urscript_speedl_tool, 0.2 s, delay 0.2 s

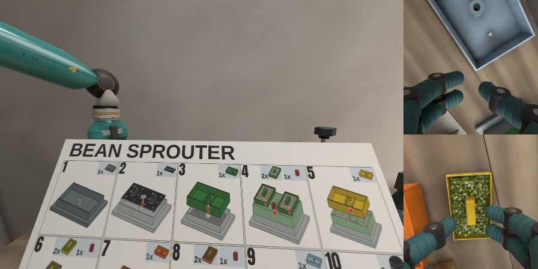R 388 244 200, -1 100 -1, -28 -1 -96, 31, tips 0 -24 145, 12 23 146, -12 24 146. L -249 178 356, 0 100 0, 62 0 78, 16, tips 0 17 146, 12 -16 147, -12 -16 147. Base. Camera 311, 0 20 98, 100 0 0

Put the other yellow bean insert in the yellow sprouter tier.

speedl(in_tool([-0.001, -0.001, 0.056, 0.00, 0.00, 0.00]), a=5) # right
rq_move(220) # right
set_thumb([0.000, 0.016, 0.000]) # right
set_index([0.000, -0.015, 0.000]) # right
set_middle([0.000, -0.019, 0.000]) # right
speedl(in_tool([0.000, 0.000, 0.000, 0.00, 0.00, 0.00]), a=5) # left
rq_move(222) # left
set_thumb([0.000, 0.000, 0.000]) # left
set_index([0.000, 0.000, 0.000]) # left
set_middle([0.000, 0.000, 0.000]) # left
set_base([0.000, 0.000, 0.00])
